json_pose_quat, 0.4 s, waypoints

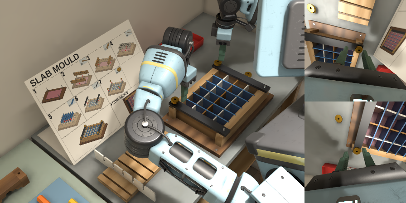R 585 -180 129, -1 0 -100, -58 81 0, 42. L 541 87 128, -1 -1 -100, 99 14 -1, 42. Base. Camera -92 717 971, 55 -46 -70, -66 -75 -2
{"right": {"position": [0.585, -0.180, 0.129], "rotation": [0.004, 0.307, -0.952, 0.000], "gripper": 0.042}, "left": {"position": [0.541, 0.087, 0.128], "rotation": [0.002, -0.656, -0.754, 0.008], "gripper": 0.042}, "base": [0.000, 0.000, 0.000]}

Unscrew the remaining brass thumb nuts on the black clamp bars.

{"right": {"position": [0.591, -0.171, 0.094], "rotation": [0.004, 0.247, -0.969, -0.001]}, "left": {"position": [0.556, 0.082, 0.091], "rotation": [-0.002, -0.681, -0.732, 0.004]}}
